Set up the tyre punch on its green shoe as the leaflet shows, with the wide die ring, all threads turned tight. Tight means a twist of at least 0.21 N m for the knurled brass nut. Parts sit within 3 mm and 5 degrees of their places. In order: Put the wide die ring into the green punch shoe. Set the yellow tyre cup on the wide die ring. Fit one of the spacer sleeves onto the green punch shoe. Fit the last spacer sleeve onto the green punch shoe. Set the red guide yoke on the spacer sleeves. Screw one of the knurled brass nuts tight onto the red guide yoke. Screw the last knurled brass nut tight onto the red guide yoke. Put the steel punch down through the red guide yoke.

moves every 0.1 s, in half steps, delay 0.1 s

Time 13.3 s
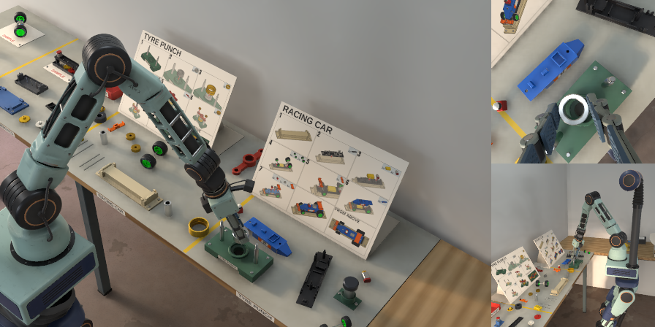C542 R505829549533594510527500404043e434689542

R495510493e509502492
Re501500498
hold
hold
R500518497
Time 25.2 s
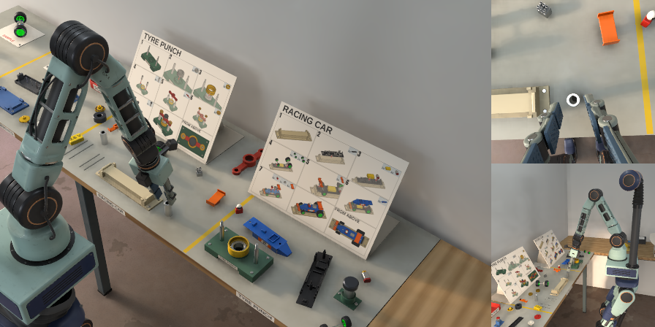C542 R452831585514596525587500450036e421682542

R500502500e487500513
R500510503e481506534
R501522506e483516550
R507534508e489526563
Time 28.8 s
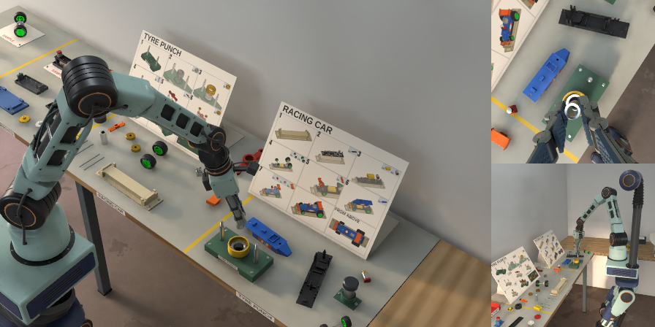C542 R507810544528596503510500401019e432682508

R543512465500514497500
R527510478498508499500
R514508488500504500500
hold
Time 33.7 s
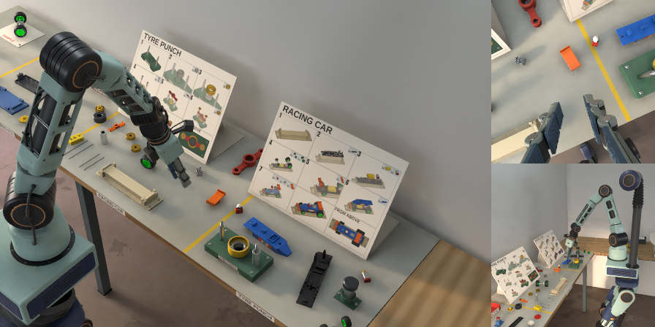C542 R462812587524595520564500423035e422678523

R427514580503472500500
R427512580502472501500
R428510578502472501500
R425510579503470500500
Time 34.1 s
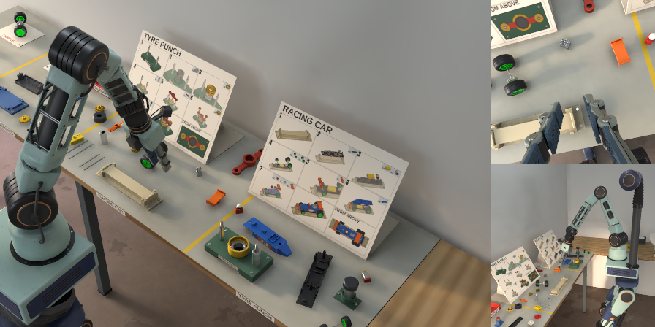C542 R446815605519595525579501438035e424680533

R425508579503470500500e511522547
R425508579503472500500e515526545
R428508578502472501500e512528550
R428510578502472501500e508530555
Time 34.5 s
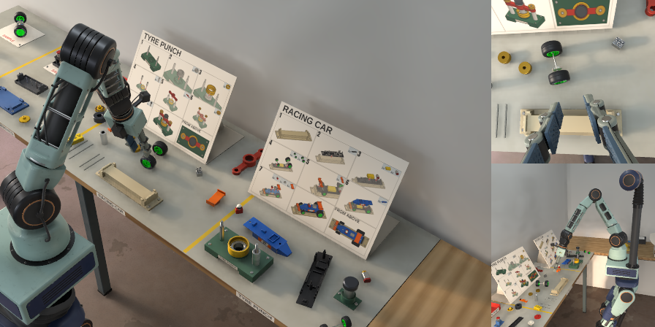C542 R429817622513595530590501457035e426685544

R429514581503472500500e507536559
R430518580501474498500e505542562
R430522580501474498500e502546565
R433526579503474500500e499550566
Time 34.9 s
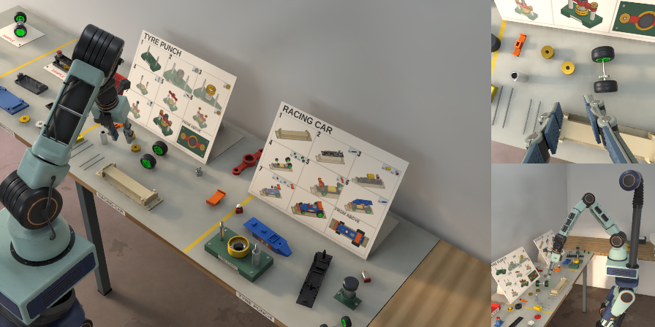C542 R414820640507595532597501477035e427693557

R435532579503476500500e497554566
R439536574503480500500e491556564
R449534562503484500500e489550553
R469528542503488500500
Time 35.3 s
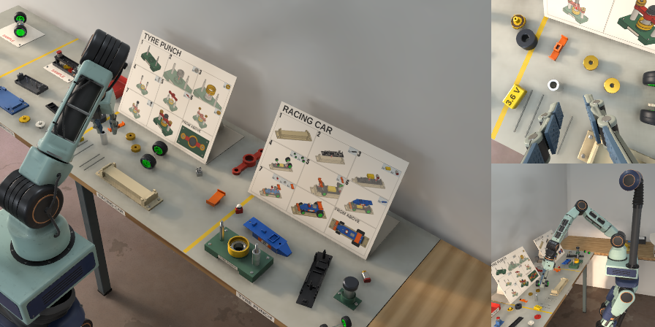C542 R399827657501594533600500495035e426706572

R484516523
R495506509503498500500
hold
hold
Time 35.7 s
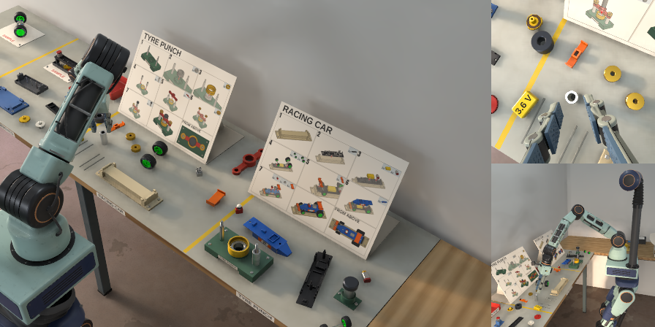C542 R394831663500594534600500501035e425712578

hold
hold
hold
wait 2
R501512506
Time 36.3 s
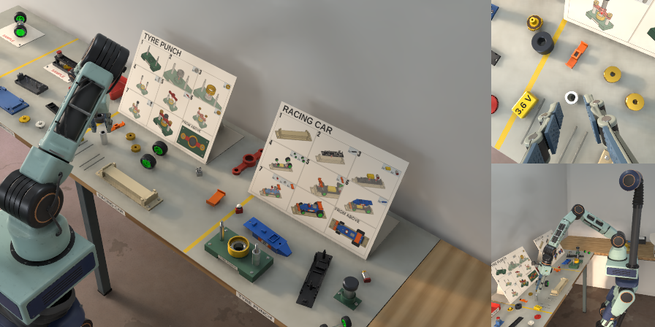C542 R395831663500594534600500501035e425711578

R500524513
R500536516
R500540516
R499534514
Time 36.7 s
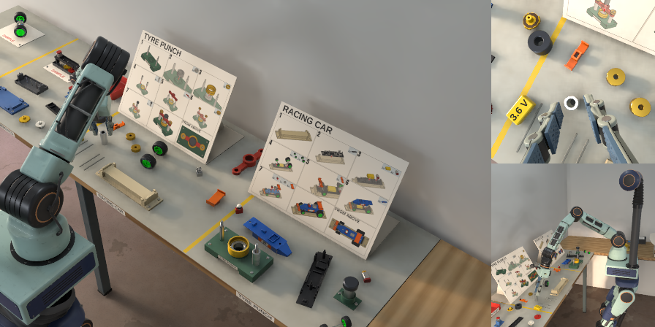C542 R395837666500594534600500501035e424715580

R500524510502500501478
R499512504
R500504500500500500500
R500502500
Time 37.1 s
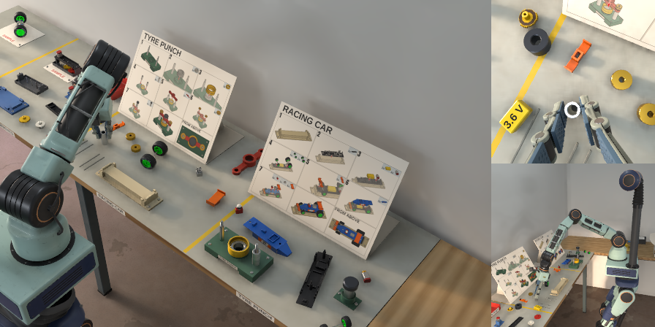C542 R394842668499594534600500501021e424719583

hold
hold
R501486498
R505468497500502500500
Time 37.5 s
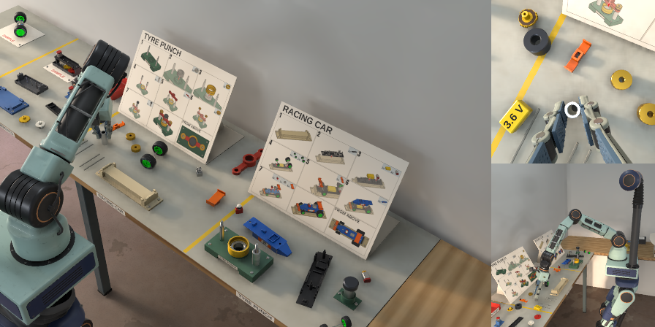C542 R394842668500594534600500501021e423719584

R519452479500510500500
R535446462499518502500e515448456
R550442446499524502500e516440444
R558444436499528502500e510436439
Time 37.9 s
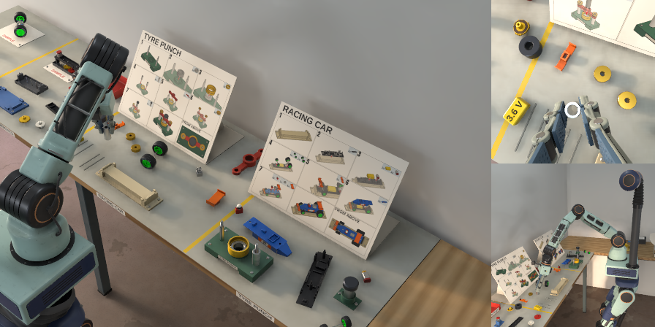C542 R400831662502594534600501491021e425711577

R560450430499532502500
R564458428497534500500
R566470429497536500500
R567478428499536502500
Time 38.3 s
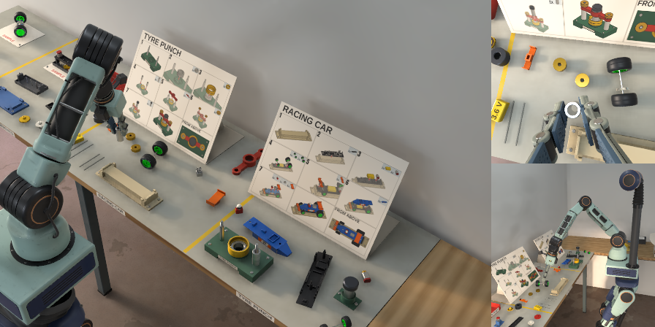C542 R414821646510594533595501468021e425697563

R566484425499536502500e498464448
R568486423499534502500e498470450
R571488423499536502500
R568488423497536500500
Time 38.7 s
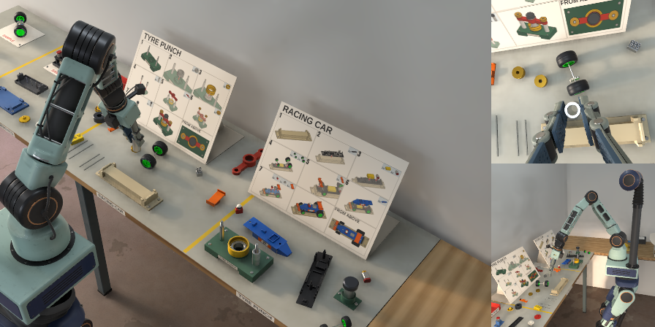C542 R429817630517594529582503443021e423688551

R569486422497534500500
R571486423498534499500
R569486425498536499500
R564486428500536500500
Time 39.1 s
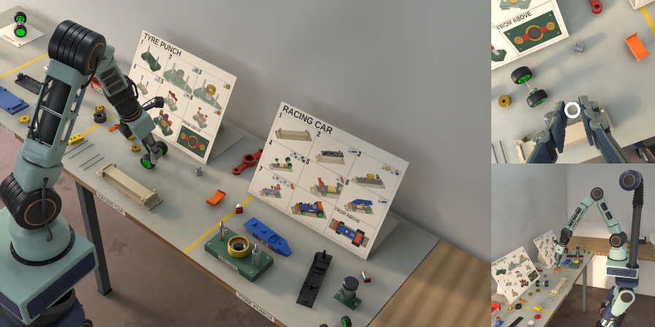C542 R444814613524594524564503424021e420682541

R563486430500536500500e496486463
R562488431498536499500e498490468
R562488431498536499500e493492474
R562490431498536499500
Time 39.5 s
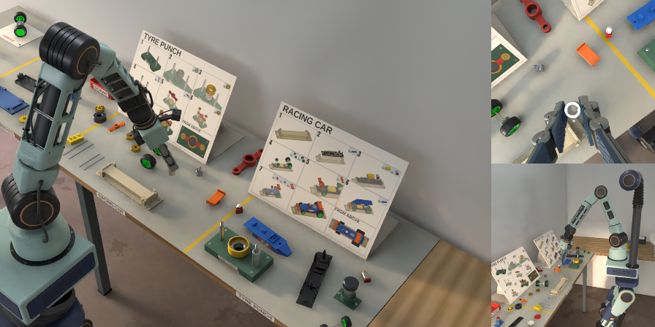C542 R458811598529594516541503409021e419678533

R565492427498534499500
R568496423498534499500
R570500420498534499500
R570502420498532499500
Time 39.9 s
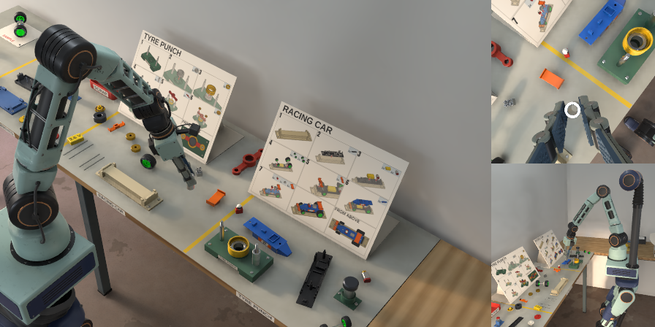C542 R472810581533594508516502401021e418677529

R569504422497528498500
R565506424497526498500
R555506436498522499500
R544506451497516500500e524508489
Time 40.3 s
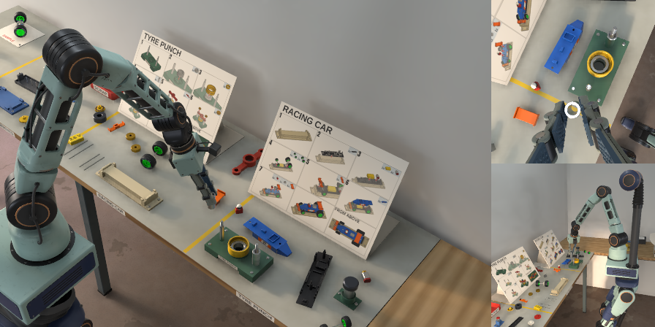C542 R487811564534594499495501400021e422678526

R529508467497510500500e519508492
R516508482498506499500e511506499
R506504492
hold
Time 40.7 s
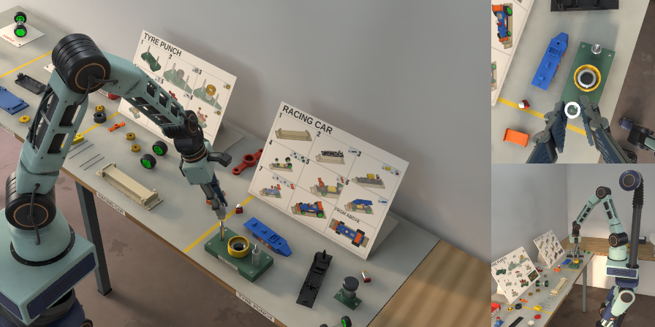C542 R492813558534594496488500401021e426679524

hold
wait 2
R500508500501500498500
R500516500
R500520500
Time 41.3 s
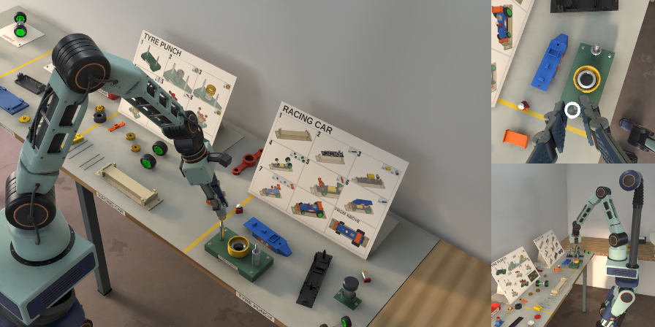C542 R492813558534594496488500401021e426680524

R500522500
R500534500
R500546500
R502550501
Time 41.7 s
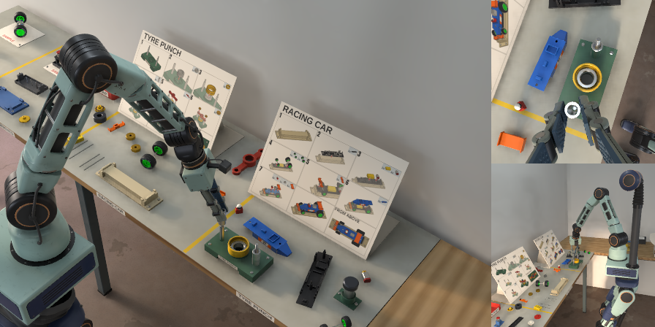C542 R492819558534594496488500401021e429682528

R500552500
R500552500
R500550500e519526543
R500536500
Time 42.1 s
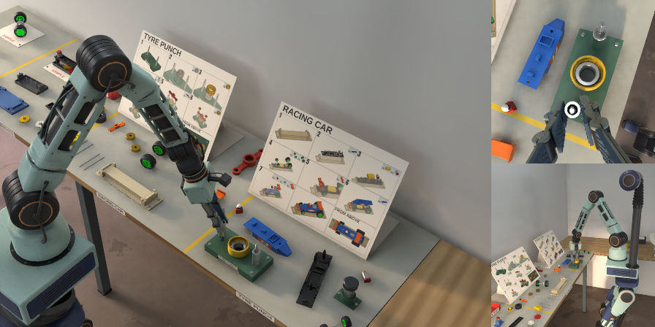C542 R492831558534594496488501401021e435687537

R501520498
R500508497
hold
hold
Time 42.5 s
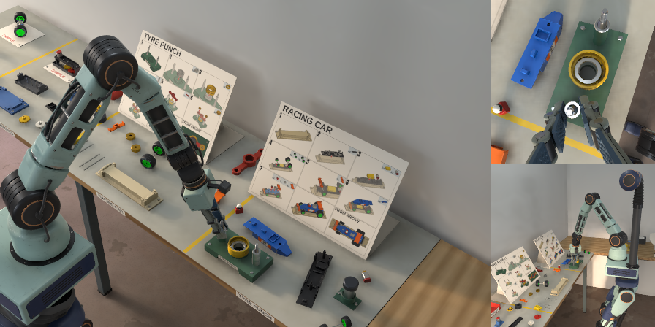C542 R492835558535594496488501401021e436690541

R501506498499500502511
hold
R500502500500500500500
hold
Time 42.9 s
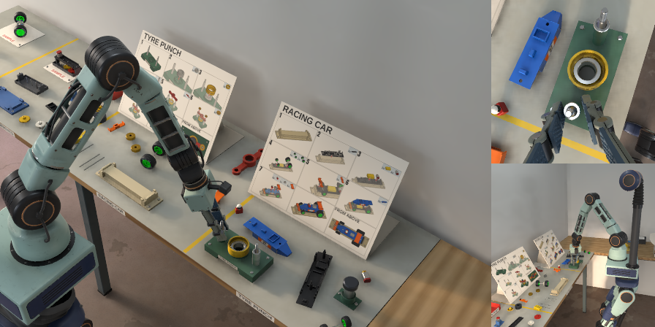C542 R493836558534594496488500401032e437691541

R499496502
R501482498
R501462498
R499442502500498500500
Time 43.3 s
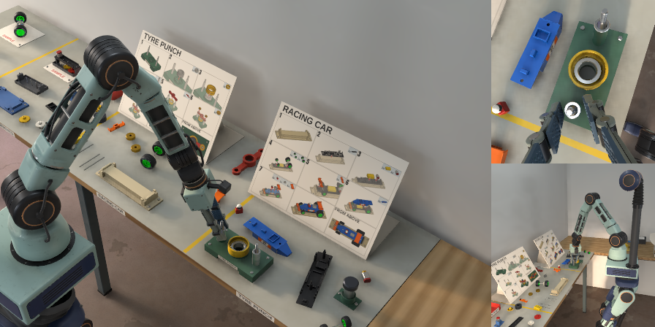C542 R493835558535594496488500401032e436690540

R501428506500494500500
R500424516499484502500
R499428527498474503503
R501444541496468505500
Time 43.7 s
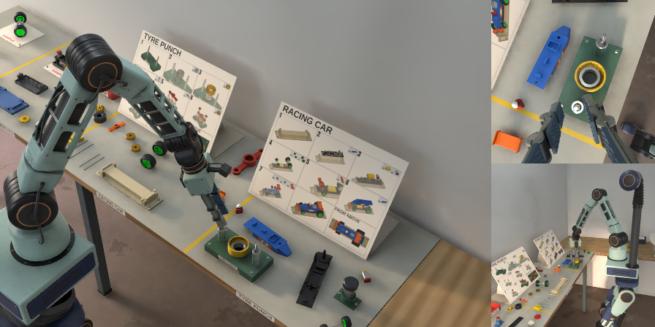C542 R492820559535594498494500400032e430682528

R502462555498466503507
R504476572499464502500
R505482585502464501505
R506490593503466502500e539520502
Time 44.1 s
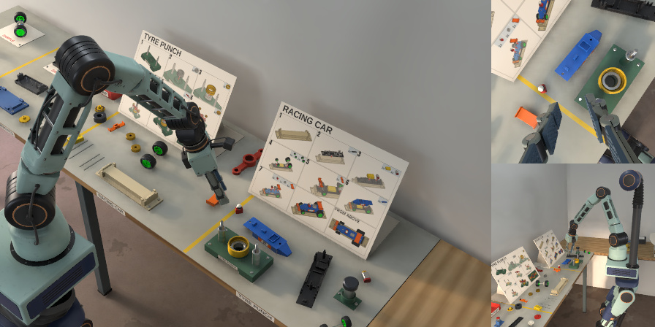C542 R493810571533594504519498402039e428681524

R507498597503466502504
R508506593503466502500
R506510589504466501504
R507512585503466500500
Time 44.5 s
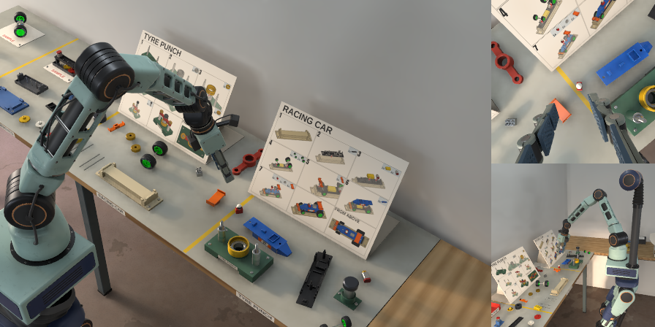C542 R494809592528595514544500410048e438686526

R506516586501464498503
R508522587501464498500
R510524591501466498500e551558530
R513528594501466498500
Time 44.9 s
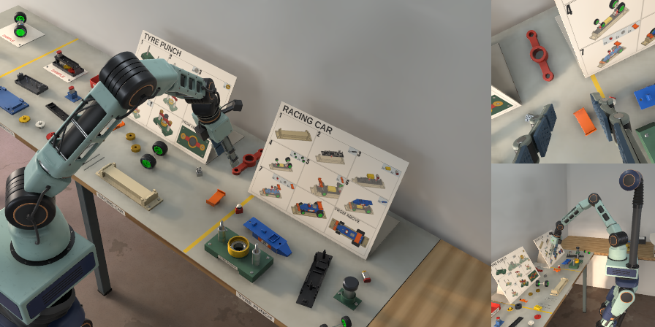C542 R496813611523595521566500425055e448696532

R516532596503466500500
R526536589503466500500
R537544580502468497503
R550552557504472495500
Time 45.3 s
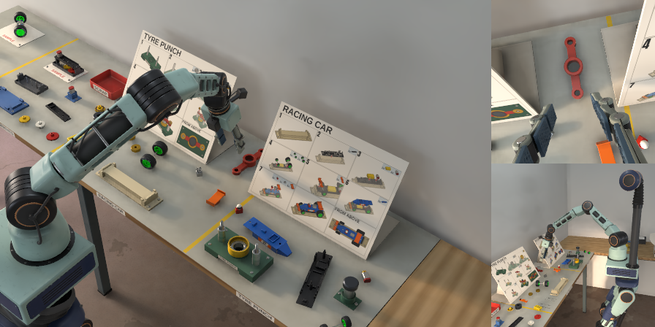C542 R499820631517595527583501445055e459713541

R557554534505474497500
R552546515504482498500
R533532506504490498500
R516514502
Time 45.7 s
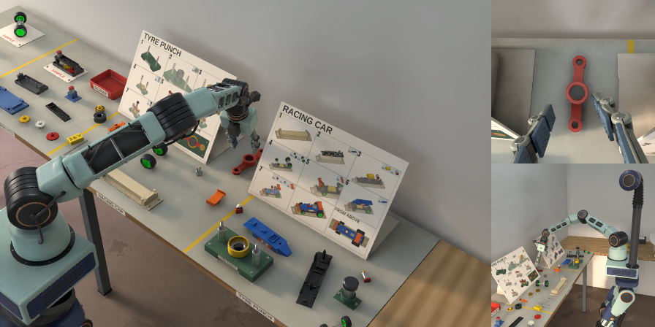C542 R510831640512594531592501461058e466731546

hold
R501500498
hold
R500502500
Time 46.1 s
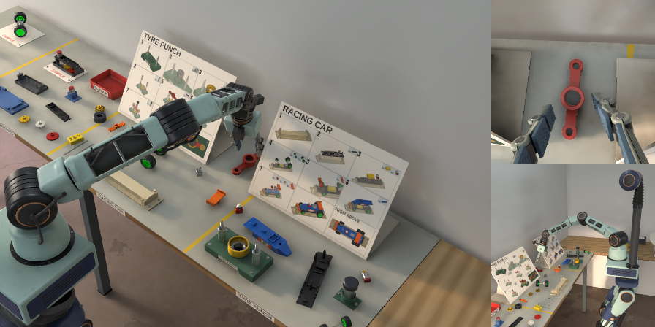C542 R512833640512594532593500463058e467733546

R502514504
R503532510498502499500
R503550515
R504554518e503546522
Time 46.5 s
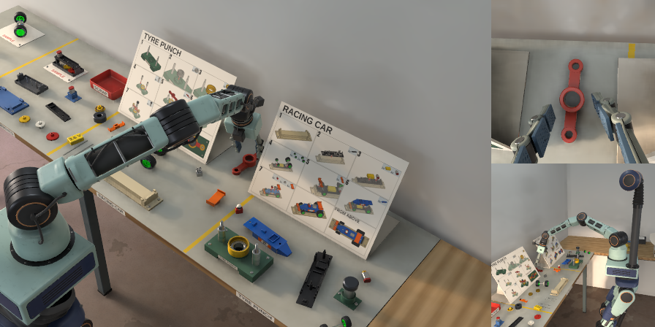C542 R512836641513594532593500463058e467735548

R504544514e504542514
R504530508500500500474e501528511
R502514504
R502506501
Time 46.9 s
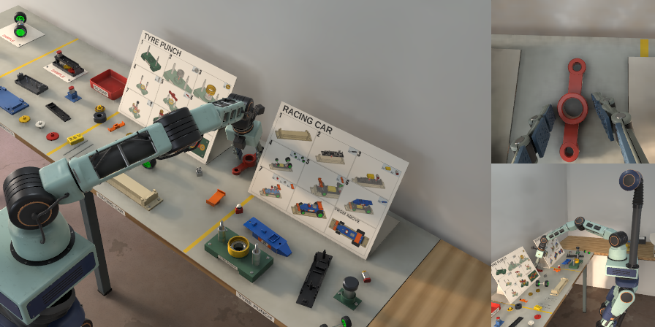C542 R513846644513594531593500462057e467744552

hold
hold
hold
hold
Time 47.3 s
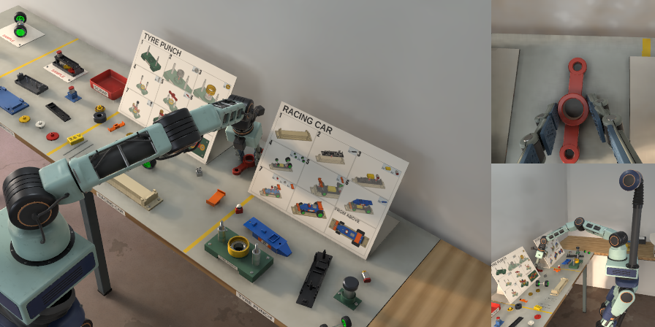C542 R513847645513594531593500462043e467744552

R500484500500502500500
R494466498
R476448486500510500500
R456442468499518502500
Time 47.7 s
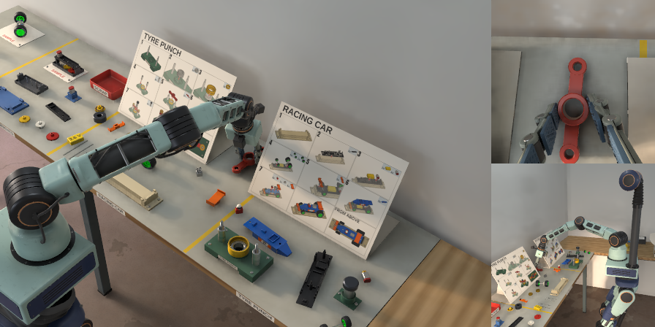C542 R513843644513594531592500461043e467741552

R445436454497526500500
R442438444496530502500
R447440435498532503500e458400467
R457444425498534506500
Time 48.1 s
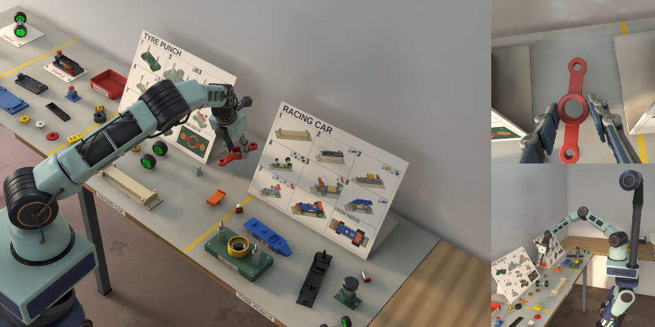C542 R502830635519594528584499445043e460719547

R469450417498536506500
R480456416499536504500
R490464416499536504500
R496470418499536504500
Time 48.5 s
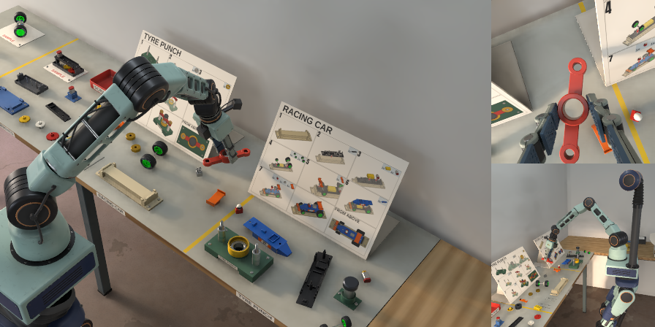C542 R495819618524595522566501425043e450700538

R502476420499536502500
R506478421499536502500e468466472
R509480423499536502500e473472473
R512480426499536502500
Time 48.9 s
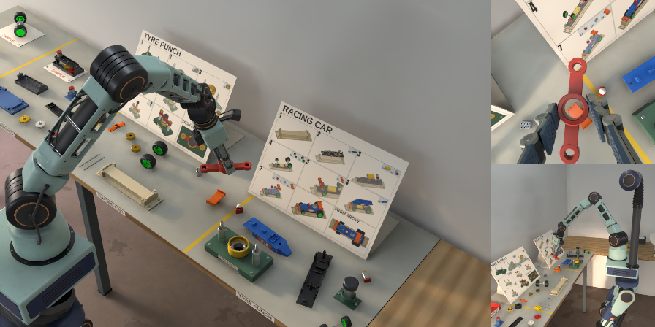C542 R495813600527595516543502410043e441690531

R513480429498536499500
R512480426498536499500
R514482424498536499500
R515486423498536499500
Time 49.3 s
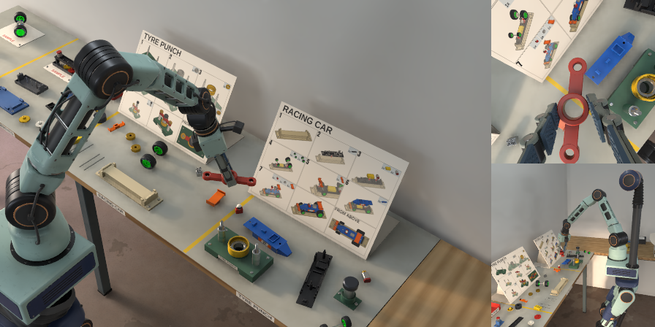C542 R497809583531595507517502401043e434685527

R515496420498536499500
R516506418498536499500
R516520418497534498500
R516530418497534498500e511506499
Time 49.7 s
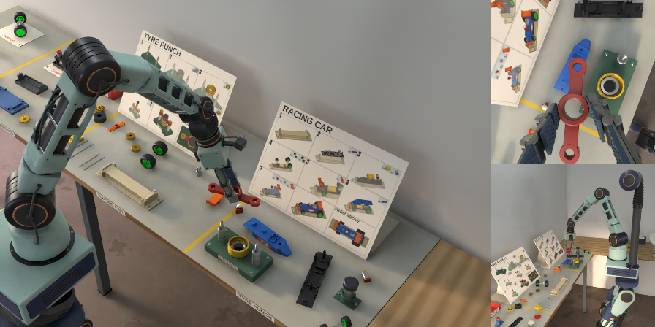C542 R501808566532595498490502401043e430682525

R511534427497530498500
R509530443498524499500
R506522467498514499500
R503516480497508500500
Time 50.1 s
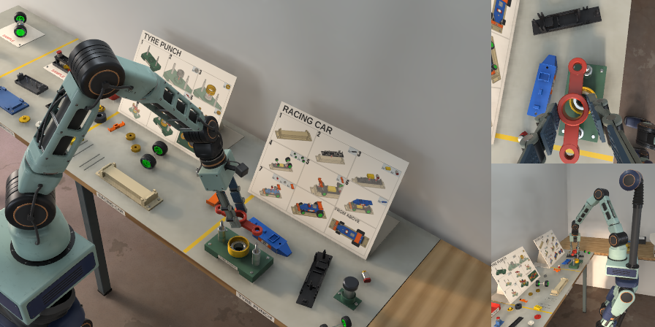C542 R504815550532594490468501405043e433683525

R500508490
hold
hold
hold
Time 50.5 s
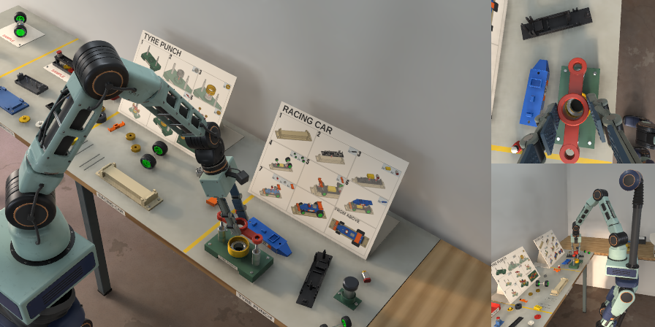C542 R504817548532594488464500407043e434684525

R500510503
R500520503
R500524503
R499522502
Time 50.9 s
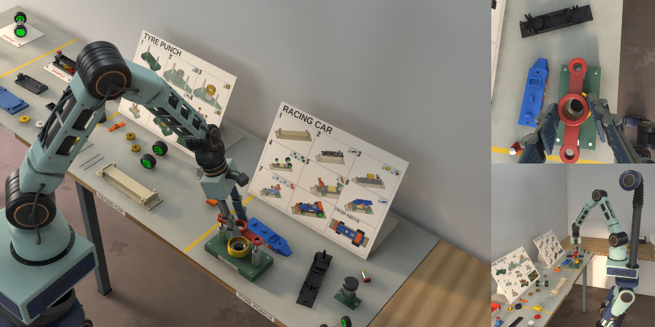C542 R504820548531594488464500407043e436685527

R498530499
R500540500
R500534500
R500520500
